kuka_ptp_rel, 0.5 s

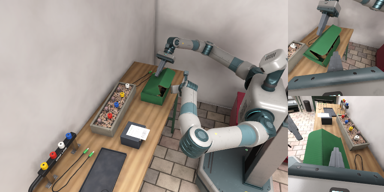R joints 93 38 -71 88 -69 65 -25, 710 -72 949, 21 73 -64, 96 -28 0, 0. L joints 115 46 -98 128 -96 41 33, 556 21 942, 40 -68 -62, -86 -51 -1, 0. Torso joints 457. Base. Camera 383 1037 1769, 27 -70 -66, -94 -35 -1

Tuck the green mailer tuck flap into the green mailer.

R: PTP_REL {A1 -0.10, A2 0.09, A3 -0.02, A4 0.18, A5 -0.07, A6 -0.12, A7 0.03}
R: GRIP(0.2)
L: PTP_REL {A1 -4.90, A2 -5.60, A3 3.91, A4 -8.48, A5 16.19, A6 -0.19, A7 -23.59}
